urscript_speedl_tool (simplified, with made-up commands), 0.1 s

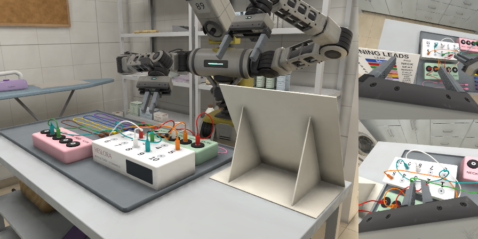R -105 220 965, -21 67 -71, -96 1 28, 16. L 156 49 862, -48 79 -39, -64 0 77, 110. Base. Camera 388, 0 26 97, 100 2 0

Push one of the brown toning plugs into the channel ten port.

right: speedl(in_tool([-0.006, 0.125, -0.069, -0.66, -0.51, 0.71]), a=5)
right: rq_move(218)
left: speedl(in_tool([0.000, 0.000, 0.000, 0.00, 0.00, 0.00]), a=5)
left: rq_move(0)
set_base([0.000, 0.000, 0.00])
